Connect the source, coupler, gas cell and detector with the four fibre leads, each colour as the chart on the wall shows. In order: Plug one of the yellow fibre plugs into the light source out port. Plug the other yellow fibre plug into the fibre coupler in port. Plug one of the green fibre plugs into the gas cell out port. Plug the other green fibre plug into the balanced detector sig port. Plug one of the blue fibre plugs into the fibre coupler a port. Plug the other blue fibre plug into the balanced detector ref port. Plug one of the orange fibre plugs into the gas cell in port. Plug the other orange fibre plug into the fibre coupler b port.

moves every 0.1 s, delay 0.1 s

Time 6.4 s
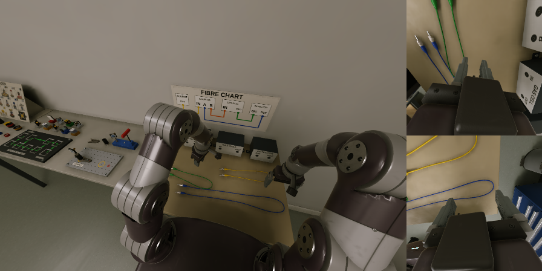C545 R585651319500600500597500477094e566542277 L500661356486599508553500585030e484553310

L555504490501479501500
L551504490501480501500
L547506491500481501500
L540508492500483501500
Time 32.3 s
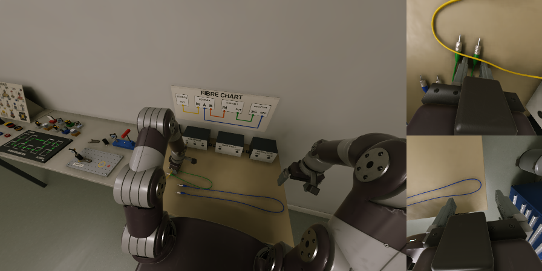C545 R596642316500600500597500477094e568541271 L459682358481598505530501595030e467563325

L485500505501500501500
L490500503
hold
hold
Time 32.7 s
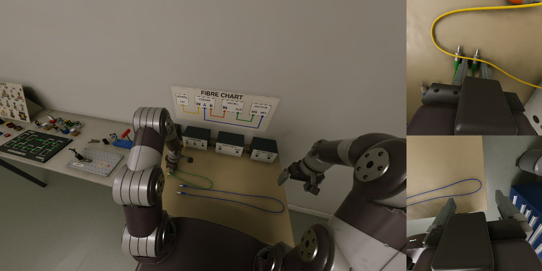C545 R596641316500600500597500477094e568541271 L455682359481598506530500595030e465563325

hold
hold
hold
L499500500500500500490
L499500500500500500490
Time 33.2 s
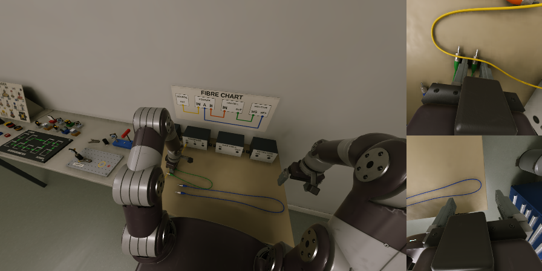C545 R596641316500600500597500477094e568541271 L455682359481598506530500595030e465563325

L499500501501500500490
L499500500501500501480
hold
hold
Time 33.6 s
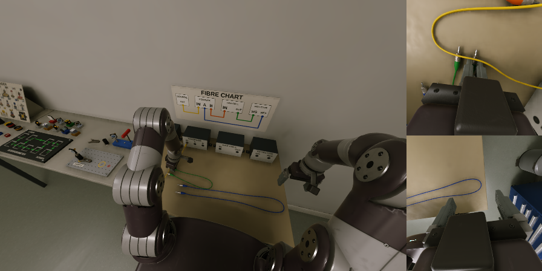C545 R596641316500600500597500477094e568541271 L455682359480598506530500595011e465563326

hold
hold
L508498497
L519495494500501500500
L530489491500502499500
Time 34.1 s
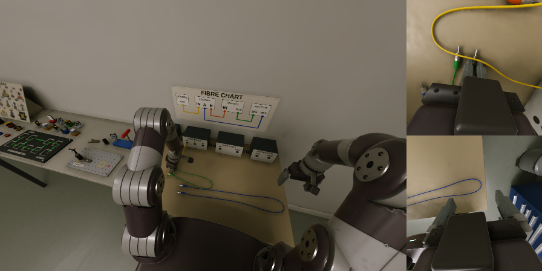C545 R596641316500600500597500477094e568541271 L458682358480598506530500595011e468562324

L537484491500505499500
L541477497500510500500
L542472503500516500500
L545473506499520499500
